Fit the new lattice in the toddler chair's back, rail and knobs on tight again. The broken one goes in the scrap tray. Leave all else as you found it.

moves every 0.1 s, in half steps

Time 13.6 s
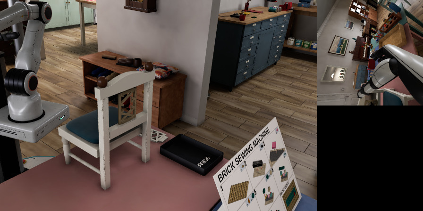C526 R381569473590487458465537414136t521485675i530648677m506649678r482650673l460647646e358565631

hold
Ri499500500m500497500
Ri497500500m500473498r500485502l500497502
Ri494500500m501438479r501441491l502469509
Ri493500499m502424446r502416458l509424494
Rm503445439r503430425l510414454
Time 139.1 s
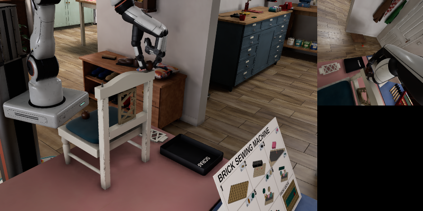C526 R497581497499600500600500509007t512547677i530589678m510563598r486558588l469558579e393532562

Rt499518497i503485496
Ri501485496
Rt496502500i503498500
Rt495499500i504502500
Rt497497500i503503500
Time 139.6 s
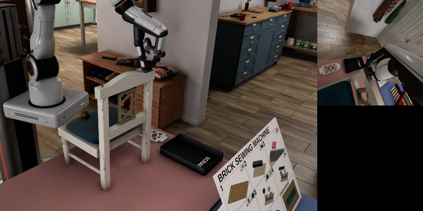C526 R497581497500600500600500509000t501552677i539584678m510563598r486558588l469558579e393532562

Rt502494500i498506500
Rt510491500i490509500
Rt517491500i484509500
Rt517493500i485506500
Rt511501499i491498499
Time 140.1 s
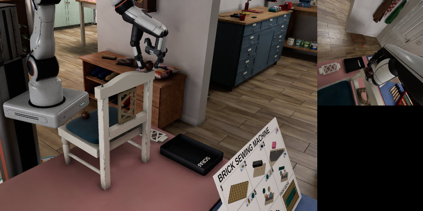C526 R497581497499600500600501509016t517542677i525595678m510563598r486558588l469558579e393532562

Rt505509498i497491498
Rt502515497i501486497
Rt498514498i502487498
Rt498513497
Rt498513497i503487497
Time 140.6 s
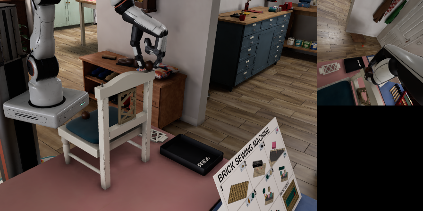C526 R497581497500600500600500509010t519545677i523591678m510563598r486558588l469558579e393532562

Rt498513497i503487497
Rt498514497i504487497
Rt498514497i504487497
Rt499515497i504487496
Rt500515497i503487496
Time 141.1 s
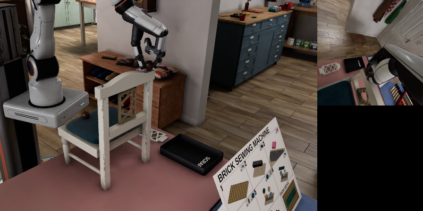C526 R497581497500600500600500509007t512547677i529589678m510563598r486558588l469558579e393532562

Rt501515497i502487496
Rt499501500i502500500
Rt499497500i503503500
Rt499496500i503504500
Rt500496500i500504500
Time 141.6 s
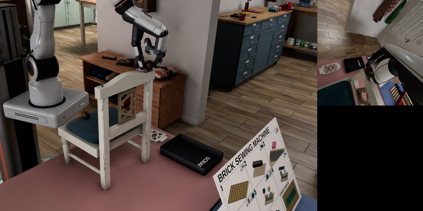C526 R497581497499600500600501509009t508546677i534590678m510563598r486558588l469558579e393532562

Rt505496500i495505500
Rt510496500i491504500
Rt511497500i489503500
Rt508500500i493499500
Rt504507499i497493499
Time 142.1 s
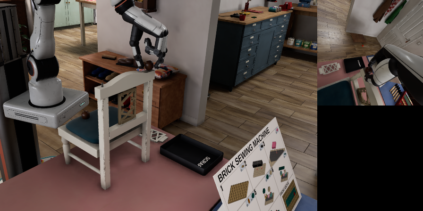C526 R497581497499600500600501509017t519541677i523596678m510563598r486558588l469558579e393532562

Rt502513498i500487498
Rt501515497i501486497
Rt499513497i502487497
hold
Rt499512497
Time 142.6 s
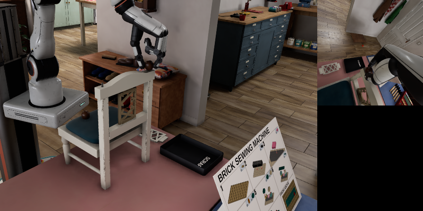C526 R497581497499600500600501509010t519546677i522591678m510563598r486558588l469558579e393532562

hold
Rt500512497i502488497
hold
Ri502488497
hold
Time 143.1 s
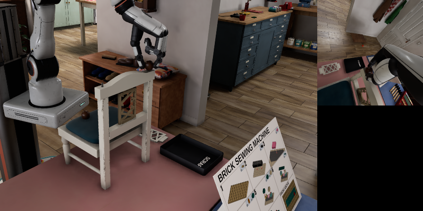C526 R497581497499600500600501509009t517546676i523590678m510563598r486558588l469558579e393532562

hold
Rt503509498i501492498
Rt502501499i500500499
Rt501496500i500505500
Rt501496500i500505500
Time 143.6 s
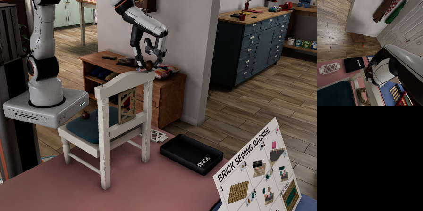C526 R497581497499600500600501509012t518544676i524592678m510563598r486558588l469558579e393532562

Rt501497500i499504500
Rt502498500
Rt503499500i498500500
Rt499500500i500499500
Rt500499500i499499500m499500503r500500502l500499501
Rt501498500i499498500m499498506r500498504l500500502
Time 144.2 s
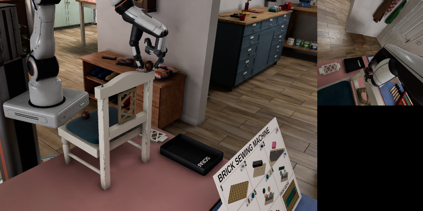C526 R497581497499600500600501509017t519541676i522596678m509563599r486558589l469558580e393532562

Rr500499504l500500502
R499498501500508500500t501496500i499501500m500500503r500500503l500500502
R499498501499524499500m500501502
R499498501499540499500i500501500r500500501l501499501
R500496503500554497500l501499501
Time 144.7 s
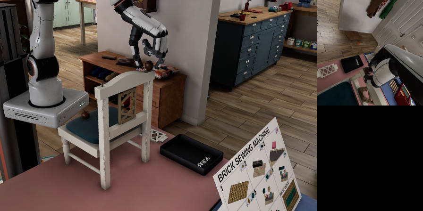C526 R497581497499600500600501492021t521536676i521597678m509562605r486557593l469557583e390531566

R500496503500560497500
R500496503499562499500l500499501
R499498501499562501500
R500498503499562501500l501499501
R501496501499562499500
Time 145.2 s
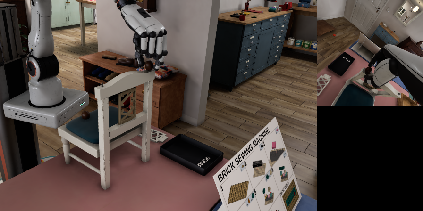C526 R497581497500600501578501438021t521536676i522597678m509562605r486557594l469556584e385529574

R500496500499564499500
R500498500499570501500
R500498500499568501500t501502500i500498500
R500498500499542501500t501508500i500492500
R499498501499514501500t501501500i500499500
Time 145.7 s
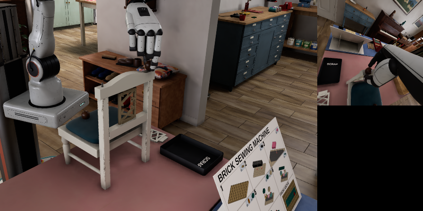C526 R498581497501600501534500406018t521539676i522595678m509562605r486557594l470555584e389530574

Rt500506499i500494499m500500498r500500498l500500499
Rt500502500i500496500m500500501r499500500l500500501
Ri500496500m500500501l500500501
Rt500499500i500499500m500500501r500500501l500500501
Rt501506498i501494498m500500497r500501497l500501498
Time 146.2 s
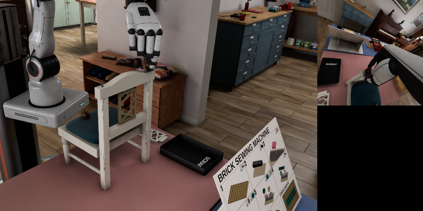C526 R497580497501600500533500406013t522542677i522591678m509562605r485557594l470555585e390530574

Rt501512497i502489497m500499495r500500496l501501496
Rt501513496i502488496r500500496
Rt501513497i501487496m500500495r500500496l501501496
R497496500t501513497m500500495r500500496l501501497
R497494500r500501496l501501497
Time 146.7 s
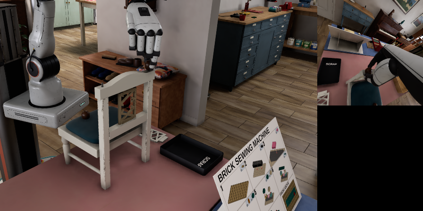C526 R497580497500600500533500406010t522543676i522589677m509561599r486557588l470557580e390530574

R499492501m500500496r500501496l500501497
R499492501500498500500m500500496r500501496l500501497
R497494500500482500500
R497498500499462501500m500501496r500501496l500501497
R497498500499446501500
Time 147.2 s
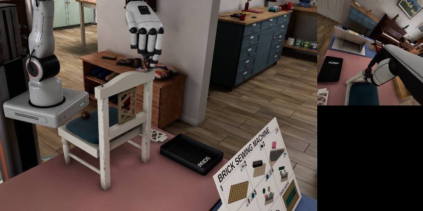C526 R497579497500600500546500411010t522543676i522589677m510562592r486558582l469559575e388529574

R497498500500438500500
R496498498501436499500m500502498r499502499l500500499
R497498500500436497500
R499498499500438497500
R499498499500438497500
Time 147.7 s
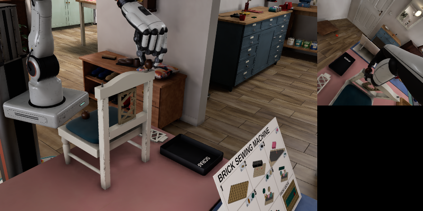C526 R497579497499600500588501453012t522543676i522589677m510564589r485560580l469559573e386529572

R497498500500438500500
R497496500500436500500
R499496499501434499500
R499494499501450499500
R499492499503478500500
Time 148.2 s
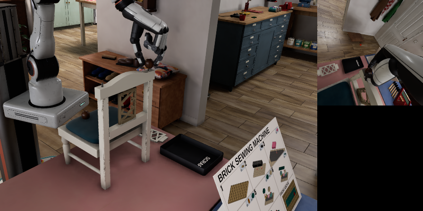C526 R497579497500600499600500504012t522543676i522589677m510564589r485560580l468559573e393532563

hold
hold
R496496501500500500500
hold
R499498501
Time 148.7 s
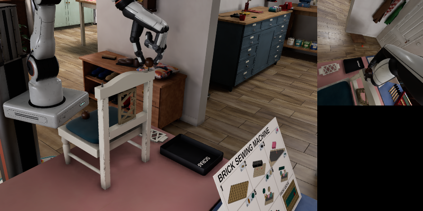C526 R497577497500600500600500509012t522543676i522589677m510564589r485560580l468559573e393533562

hold
R499498501
hold
R499494501
R496478501
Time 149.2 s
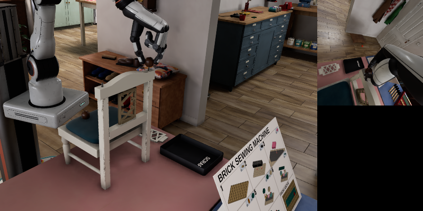C526 R497577497500600500600500509012t522543676i522589677m510564589r485560580l468559573e394533561

R490468504
R476478509
R455498517501504499500
R432526524500506497500
R417550531500508497500
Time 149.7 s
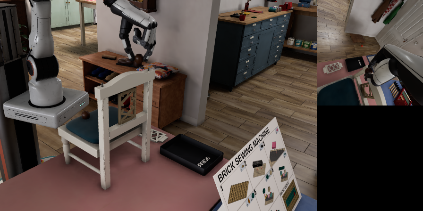C526 R486577501502600500600498506012t522543676i522589677m510564589r485560580l468559573e386530568

R414568528500510497500
R417576525500512497500t499513497r500501499
R420586522500514497500
R424590521499516499500
R427590524497514500500
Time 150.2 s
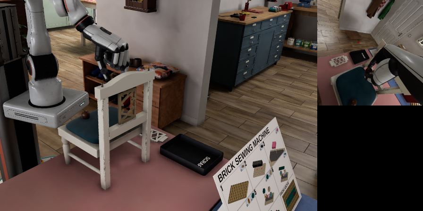C526 R464600507506600498600494493012t520543676i522589677m510564589r486561579l468559573e369528588

R431588528497514500500
R441584527497512500500
R454578524499510501500t502513496
R473572514499506501500
R488566508
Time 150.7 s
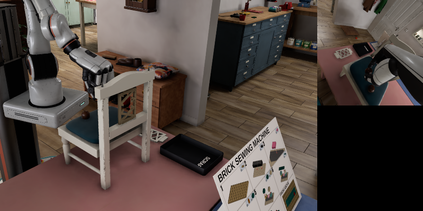C526 R452620513507600496598493484012t521543676i522589677m510564589r486561579l468559572e363530600

R497554503
R500542500
R499532499
R500522500t501510498i501491498
R500510500t500503499i500497499
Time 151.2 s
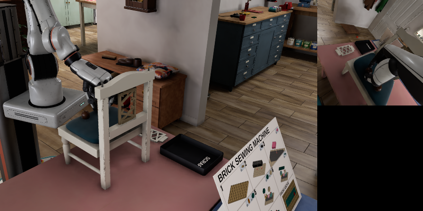C526 R452631513506600496598493484012t521543676i522589678m510564589r486561579l468559572e365530597

R500504500t500499500i500501500
Rt500499500i500501500
R500498500t500498500i500502500
Rt500498500i500502500
Rt500494500i500506500m500499502r500499502l500499502
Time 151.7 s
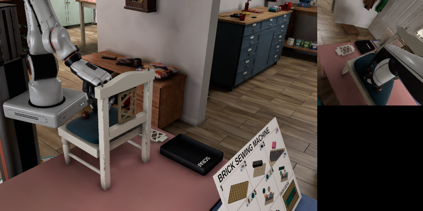C526 R452631513506600496598493484016t520541676i522592678m510564589r486561579l468559572e365530597

Rt501494500m500500503r500496505l500500504
Ri500504500m499497511r500497509l500499505
Ri500502500m499497511r500499506l502496506
Rm499499510r500500504l502497507
Rm500501506r500500503
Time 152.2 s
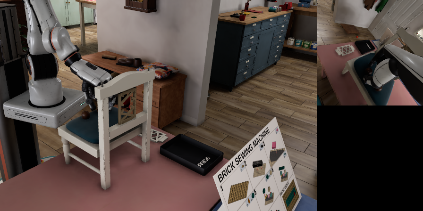C526 R452631513506600496598493484023t521535676i522599678m509561602r486557589l470555582e365530597

R500502500m500500503r500500503
Rm500501502r500500503l500500502
Rr500500503
Rm500501501
Rm500500501r500500502
R499486499500502500500t500502500i500498500r500500501
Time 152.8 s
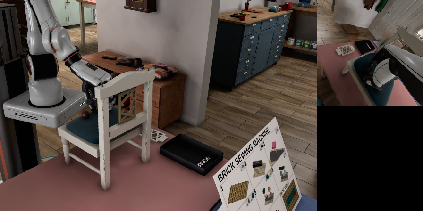C526 R452632513506600496598493484024t521535676i522599678m509562605r486557593l469555584e365529597

R499466499t500499500i500501500
R500440497497502503500i500501500
R503418492494502508500
R503402486491506514500
R504394480485514516500
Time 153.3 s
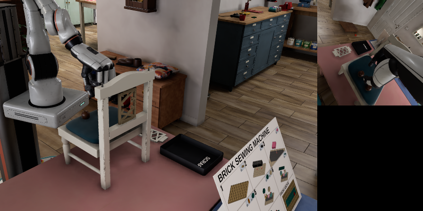C526 R452614511500600491598498481025t521534676i522599678m509562605r486557594l469555584e361531601

R507388478480520516500
R508386476475526515500
R513388469475528512500
R521394464474526507500
R534404455474522507500
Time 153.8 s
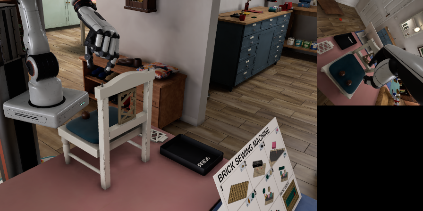C526 R454585502485595473591503458025t521534676i522600678m509562605r486557594l469555584e356531599

R548412445474518507500
R563430439476516509500
R573456435477516510500
R579486438480516513500
R580514445481514515500
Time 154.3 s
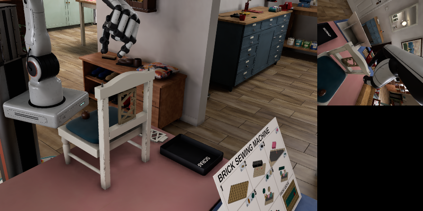C526 R470568485470586458582501443025t521534676i522600678m509562605r486557594l469555584e373528582

R571526453482512513500
R554526467487508509500
R530518483491504505500
R510508493
hold
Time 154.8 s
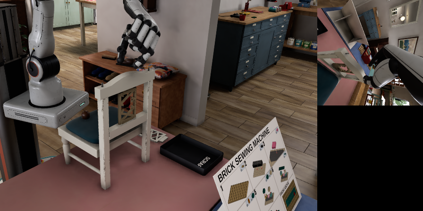C526 R482573477460579453578501437025t521534676i522600678m509562605r486557594l469555584e388529574

R497500500500498500500
hold
R499500501
hold
hold
hold
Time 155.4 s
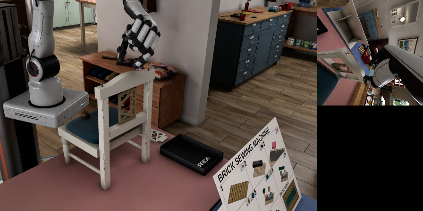C526 R482573477461579453578501438025t521534676i522600678m509562605r486557594l469555584e388529574

R497514500
R496530498
R496536498
R497532500t500501500i499499500
R499530501t500507500i499493500
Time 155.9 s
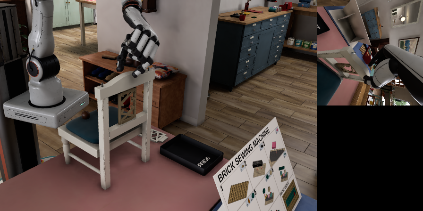C526 R482581477461579453578501437024t521534676i522599678m509562605r486557594l469555584e387529575

R499530501t500510500i500489500
R499528501t500510500i501489500
R497524500t500509500i501489500
R497512500t500507500i500495500
Rt500498500i499500500
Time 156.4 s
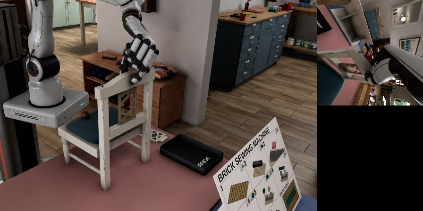C526 R481587477461579452578501437008t521545677i522587679m509562605r486557594l469555584e387529575

R499500501t501506498i501491497m500500498r500500498l501500499
Rt502515495i503482494m500499495r500500496l501501496
Rt503523492i504476491r500500496
Ri504478492m500500495r500500496l501501496
Rt503523493i504477492m500500495r500500496l501501497
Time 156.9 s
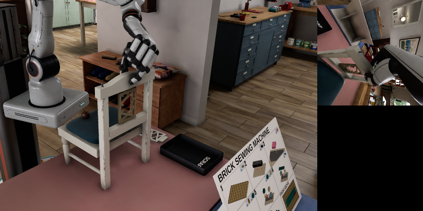C526 R482587477461579453578501438006t521546676i522585678m509561600r486557589l470556580e387529575

Rr500501496l501501497
R497498500m500500496r500501496l500501497
Rm500500496r500501496l500501497
hold
Rm500500496r500501496l500501497
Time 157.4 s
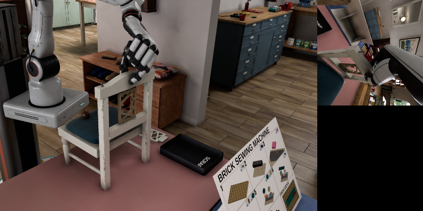C526 R481587477461579453578501438006t522546676i523585678m509562593r486558583l470558575e387529575

hold
Rm500501497r499501497l500501498
R499490501
R499474501m500502498r499502499
R497460500500502500500
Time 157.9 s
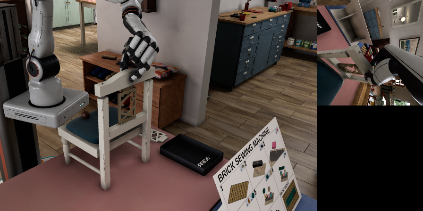C526 R481584477461579452578501437007t522546676i523585678m509564589r486560580l469559573e387529575

R496454501
R499456501
R499456501
R494460503
R491466505
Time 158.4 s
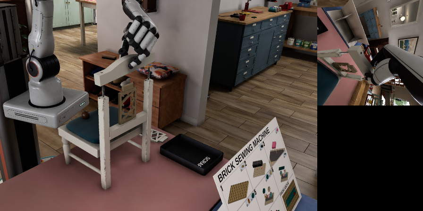C526 R481573477460579453578501437007t521546676i523585678m509564589r485560580l469559573e387529575

R483482511
R468504518497498500500
R452532525
R438556530499498499500
R434580526500498497500
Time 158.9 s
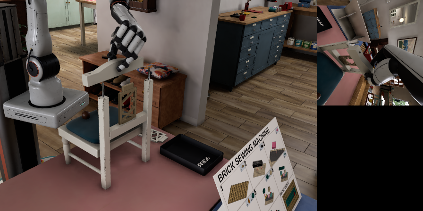C526 R471579482462578451579500438007t522546676i523585678m509564589r485560580l469559573e376528581

R440594517502498496500
R447604511506500497500
R452604506506502497500
R457598507506502497500
R463588504506502497500
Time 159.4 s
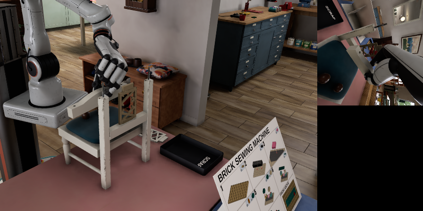C526 R457606485464581453579499438007t522546676i523585678m509564589r485560580l469559573e366528587

R476576503504502499500
R487570501
R496560501501500499500
R500548500
R500534500
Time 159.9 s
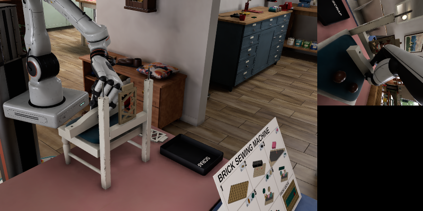C526 R454625486465582456578500437007t522546676i523585678m509564589r485560580l469559573e369528586

R499524501
R499516501t501512497i502488496
R500506500t500501500i500499500
Rt500499500i500501500
R500498500t500499500i499502500
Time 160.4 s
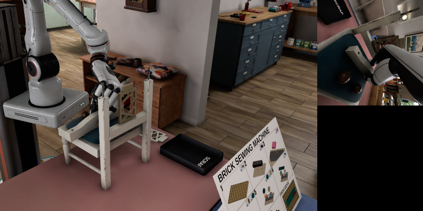C526 R453629486465582455578500438010t521544677i523586678m509564589r485560580l469559573e370528584

Rt501499500i500502500
Rt501498500i500502500
R499498501t500491500i499509500m500498506r500499502l501498503
Rt500491500i499510500m500499506r500497509l501497505
Rt499494500m499499511l501497508
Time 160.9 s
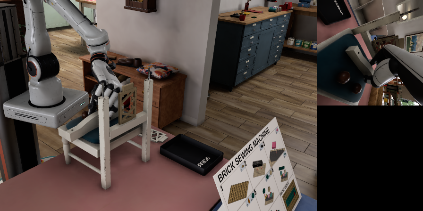C526 R453628486465582456578500438021t521536677i522595678m509562594r486559583l469557575e370528585

Rt500499500m499500506r500499504
R500496500m500501505r500500503l500500504
R500480500t500495500i500505500m500500503r500500503
R499460501t500489500i500511500m500500503r500499504l501500503
R500448503493492495500t500484500i500515500m500500503r500500503l501500502
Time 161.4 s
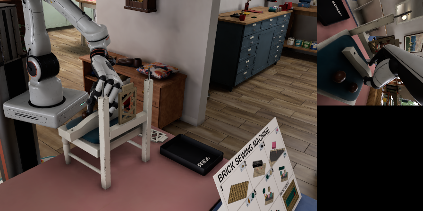C526 R454623486466582455579499438035t521527677i522606678m509562602r486557592l469556583e369528586

R501450504486480491500t500482500i500517500m500500503r500500503l501500502
R501460504479470484500t500484500i500515500
R503472506478462479500
R503480506482458481500m500500501
R504482504491460484500
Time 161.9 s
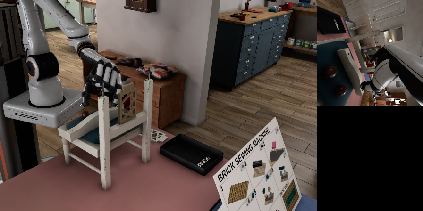C526 R457613486496576435592477468063t521509677i522624678m509562605r486557594l470556585e355531598

R507486502496470490500
R504492499499482496500
R500500500503490500500
R499500501503492503500e506500503
R500496500501490501500
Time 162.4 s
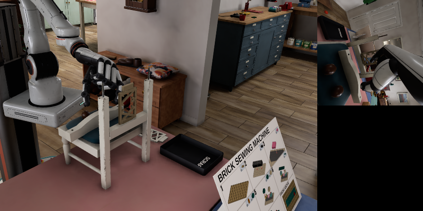C526 R458613486507576435595475482063t521509677i522624678m509562605r486557594l470556585e356531602

R501490499501488501500
R501486499500490500500
R503496500501490501500
R507488499503480506500
R509480498504466510500
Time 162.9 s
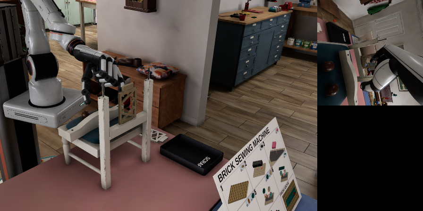C526 R459610486514577437597477493063t521509677i522624678m509562606r486557594l470556585e358532603

R510478496502456514500
R511480498499454517500
R510480499494452517500
R510480499491448514500
R510480499486446508500
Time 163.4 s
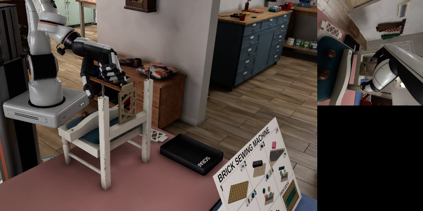C526 R463604487529577444592492537063t521509677i522624678m509562606r486557594l470556585e367529595

R509482498479446501500
R507484499475448490500
R506486497475454485500
R506490497478464485500
R504494499484476488500
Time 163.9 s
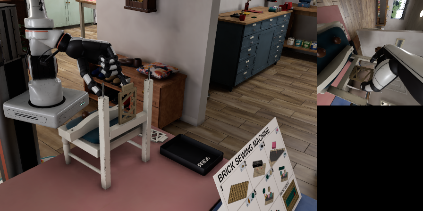C526 R467599487560560448566500576063t521509677i522624678m509562606r486557594l470556585e372528586

R501496499492488491500
R501498499
R501500499499500499500
hold
R499498501500500500500
